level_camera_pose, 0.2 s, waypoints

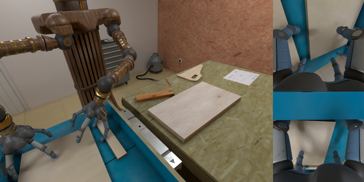R -548 584 422, 10 99 8, 19 -10 98, 195, tips 0 -110 178, 109 0 179, 0 109 179, -110 0 179. L -307 557 525, -46 83 -31, -9 -39 -92, 160, tips 0 90 179, 90 0 179, 0 -90 179, -89 0 179. Camera 629, -4 52 85, 100 7 0
R363646356510599508519490598195t500500500i500500500m500500500r500500500 L423639381454583469491461408160t500500500i500500500m500500500r500500500

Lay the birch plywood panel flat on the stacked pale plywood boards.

R370646346510599507519491598195t500501501 L423640381454583469491461408163i504498500m501498500r499500500
